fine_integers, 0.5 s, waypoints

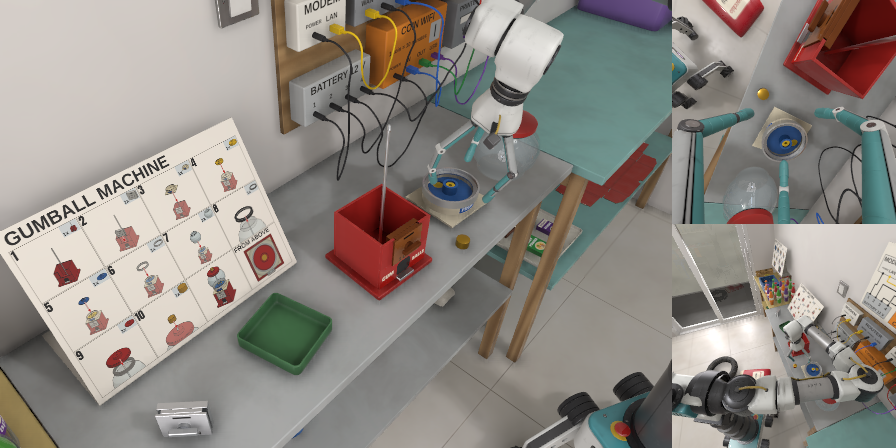R 394 -402 141, 10 -22 -97, 38 -89 24, 104, tips 0 -58 200, 51 30 200, -51 29 199. Base. Camera 910 318 802, -25 -69 -68, -94 34 0
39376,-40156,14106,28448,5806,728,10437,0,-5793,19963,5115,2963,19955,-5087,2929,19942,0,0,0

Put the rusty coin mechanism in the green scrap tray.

47055,-31745,17054,28363,5779,742,6035,0,-3383,19966,3157,1799,19956,-3046,1748,19943,10,-31,9
